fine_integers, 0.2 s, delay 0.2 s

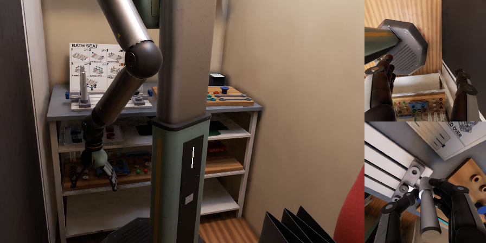R 500 -342 965, 0 -1 -100, 16 -99 1, 26, tips 0 -20 144, 23 16 145, 0 23 147, -23 15 145. L 75 251 671, 0 2 -100, 66 75 2, 126, tips 0 76 145, 23 -74 147, 0 -74 147, -23 -74 147. Base. Camera -772 791 1301, 60 -72 -35, -75 -65 6
49971,-34167,96466,31184,2512,36,2608,0,-2050,14395,2303,1603,14481,0,2329,14737,-2303,1512,14485,7476,25070,67108,-11110,-29258,-323,12610,0,7572,14487,2303,-7405,14655,0,-7405,14655,-2303,-7405,14655,0,0,0

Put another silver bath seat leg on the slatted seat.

50976,-30305,94311,30885,5439,55,1151,0,-1423,14203,2303,1632,14469,0,1152,14423,-2303,1556,14476,7480,25096,67102,-11113,-29265,-308,12610,0,7576,14485,2303,-7410,14652,0,-7410,14652,-2303,-7410,14652,-7,-4,-1
